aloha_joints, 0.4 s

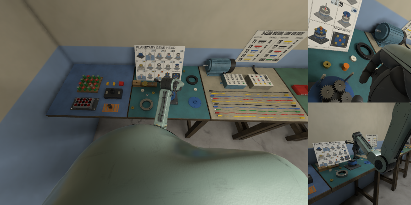R joints 31 13 110 -18 -86 27, 539 -334 1002, 6 -3 -100, 47 -88 5, 16, tips 22 32 129, 24 80 131, 8 53 82, -13 50 73. Torso joints 748. Base. Camera 93 -22 1712, 48 -17 -86, -33 -94 0
[0.549, 0.222, 1.913, -0.310, -1.499, 0.465, 0.13, 0.022, 0.032, 0.129, 0.024, 0.080, 0.131, 0.008, 0.053, 0.082, -0.013, 0.050, 0.073, 0.748, 0.000, 0.000, 0.000]

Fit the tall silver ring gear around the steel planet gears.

[0.550, 0.240, 1.937, -0.309, -1.544, 0.451, 0.12, 0.023, 0.032, 0.129, 0.023, 0.080, 0.131, 0.008, 0.052, 0.089, -0.013, 0.049, 0.079, 0.748, 0.000, 0.000, 0.000]
